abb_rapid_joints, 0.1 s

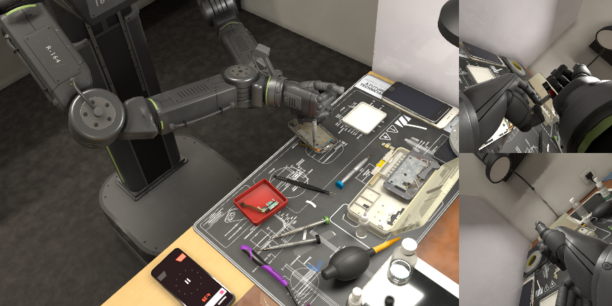R joints 50 9 -89 84 135 49 9, 552 165 159, 40 92 -3, 92 -40 0, 0, tips 46 84 66, 19 39 47, 4 37 44, -10 35 39, -24 37 54. L joints -5 12 -24 99 98 24 1, 533 112 88, 79 -62 0, -62 -79 0, 0, tips 14 -28 91, 16 -44 92, 5 -37 57, -8 -34 51, -17 -33 47. Torso joints 704. Base. Camera 937 -415 763, -53 39 -75, 69 72 -11
T_ROB_R: MoveAbsJ [50.5,9.3,-89.1,84.2,135.4,48.6,9.4], vmax, fine, tool0;
T_ROB_R: g_MoveTo 0.0;
T_ROB_R: Set_thumb [46.2,84.2,65.7];
T_ROB_R: Set_index [19.3,38.7,47.2];
T_ROB_R: Set_middle [4.2,37.5,44.3];
T_ROB_R: Set_ring [-10.2,35.3,39.2];
T_ROB_R: Set_little [-23.9,37.3,53.8];
T_ROB_L: MoveAbsJ [-5.2,12.5,-24.2,99.5,97.8,24.3,1.4], vmax, fine, tool0;
T_ROB_L: g_MoveTo 0.1;
T_ROB_L: Set_thumb [14.2,-27.9,90.7];
T_ROB_L: Set_index [15.6,-44.4,92.4];
T_ROB_L: Set_middle [5.2,-36.7,57.2];
T_ROB_L: Set_ring [-7.9,-33.8,51.3];
T_ROB_L: Set_little [-17.5,-32.7,46.6];
Set_torso [703.6];
Set_base [0.0,0.0,0.0];

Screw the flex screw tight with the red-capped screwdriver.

T_ROB_R: MoveAbsJ [50.4,9.2,-89.0,84.0,135.1,48.6,9.7], vmax, fine, tool0;
T_ROB_R: Set_thumb [46.2,83.9,65.9];
T_ROB_R: Set_index [19.3,39.7,46.5];
T_ROB_R: Set_middle [4.2,39.2,43.4];
T_ROB_R: Set_ring [-10.4,36.7,39.0];
T_ROB_R: Set_little [-24.1,37.6,52.9];
T_ROB_L: MoveAbsJ [-5.0,12.4,-24.2,99.1,97.6,24.3,1.7], vmax, fine, tool0;
T_ROB_L: g_MoveTo 0.0;
T_ROB_L: Set_thumb [15.4,-35.7,87.3];
T_ROB_L: Set_index [16.7,-37.6,88.7];
T_ROB_L: Set_middle [5.2,-36.7,55.7];
T_ROB_L: Set_ring [-8.9,-33.9,50.3];
T_ROB_L: Set_little [-17.3,-32.8,45.2];
Set_base [0.1,0.0,0.0];
